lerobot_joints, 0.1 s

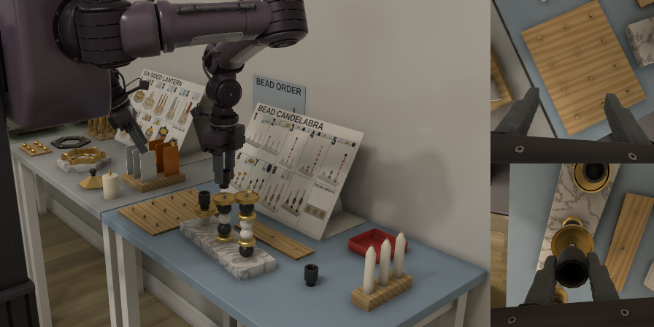R joints 95 27 -115 107 -67 -2 63, 416 -91 197, 0 0 -100, 97 26 0, 31. L joints 79 84 -110 130 -38 -23 90, 393 247 197, 38 -23 -90, -51 -86 0, 70. Torso joints 918. Base. Camera -393 -1138 709, 60 72 -34, 77 -64 0
{"right_j1.pos": 95.1, "right_j2.pos": 27.4, "right_j3.pos": -115.1, "right_j4.pos": 106.6, "right_j5.pos": -66.6, "right_j6.pos": -2.0, "right_j7.pos": 62.9, "right_grip.pos": 28, "left_j1.pos": 79.5, "left_j2.pos": 84.4, "left_j3.pos": -110.4, "left_j4.pos": 129.9, "left_j5.pos": -37.6, "left_j6.pos": -22.6, "left_j7.pos": 90.3, "left_grip.pos": 64, "t1.pos": 918.5, "forward.pos": 0.0, "left.pos": 0.0, "turn_left.pos": 0.0}

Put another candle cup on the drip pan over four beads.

{"right_j1.pos": 94.3, "right_j2.pos": 26.5, "right_j3.pos": -117.0, "right_j4.pos": 105.9, "right_j5.pos": -64.6, "right_j6.pos": -3.5, "right_j7.pos": 62.8, "right_grip.pos": 21, "left_j1.pos": 79.6, "left_j2.pos": 84.5, "left_j3.pos": -110.3, "left_j4.pos": 130.1, "left_j5.pos": -37.8, "left_j6.pos": -22.6, "left_j7.pos": 90.4, "left_grip.pos": 64, "t1.pos": 917.4, "forward.pos": 0.0, "left.pos": -0.1, "turn_left.pos": 0.0}
